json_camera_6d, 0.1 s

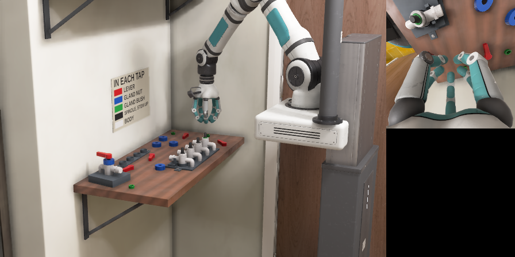R 55 -40 2384, 0 97 25, 10 -25 96, 30, tips 0 -23 146, 22 -7 147, 14 18 147, -13 19 147, -22 -7 147. Base. Camera 666, 0 -97 -25
{"arm": {"position": [0.055, -0.040, 2.384], "rotation": [-0.995, -0.024, 0.094, 0.097, -0.251, 0.963], "gripper": 0.030, "thumb": [0.000, -0.023, 0.146], "index": [0.022, -0.007, 0.147], "middle": [0.014, 0.018, 0.147], "ring": [-0.013, 0.019, 0.147], "little": [-0.022, -0.007, 0.147]}, "base": [0.000, 0.000, 0.000]}

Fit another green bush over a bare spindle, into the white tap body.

{"arm": {"position": [0.059, -0.046, 2.431], "rotation": [-0.990, -0.035, 0.136, 0.140, -0.258, 0.956], "gripper": 0.030, "thumb": [0.000, -0.024, 0.147], "index": [0.022, -0.007, 0.147], "middle": [0.014, 0.019, 0.147], "ring": [-0.013, 0.019, 0.147], "little": [-0.022, -0.007, 0.147]}, "base": [0.000, 0.000, 0.000]}
